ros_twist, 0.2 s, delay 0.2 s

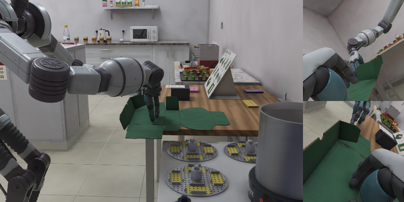R 735 -39 74, 6 1 -100, 8 100 2, 34, tips 21 32 152, 30 86 154, 6 88 154. L 651 297 94, 17 -70 -69, -16 67 -72, 43, tips 21 -26 153, 30 -90 155, 6 -90 154. Base. Camera 798 -1400 492, -5 97 -25, 100 5 -1

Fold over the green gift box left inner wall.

right_twist: {linear: {x: 0.000, y: 0.000, z: -0.002}, angular: {x: 0.00, y: 0.00, z: 0.00}}
right_gripper: {position: 0.047}
right_thumb: {thumb_x: 0.000, thumb_y: -0.011, thumb_z: 0.003}
right_index: {index_x: 0.000, index_y: 0.006, index_z: 0.003}
right_middle: {middle_x: 0.000, middle_y: 0.005, middle_z: 0.002}
left_twist: {linear: {x: 0.006, y: -0.049, z: -0.063}, angular: {x: 0.00, y: 0.00, z: 0.00}}
left_gripper: {position: 0.044}
left_thumb: {thumb_x: 0.000, thumb_y: 0.000, thumb_z: 0.000}
left_index: {index_x: 0.000, index_y: 0.000, index_z: 0.000}
left_middle: {middle_x: 0.000, middle_y: 0.000, middle_z: 0.000}
cmd_vel: {linear: {x: 0.000, y: 0.000}, angular: {z: 0.00}}
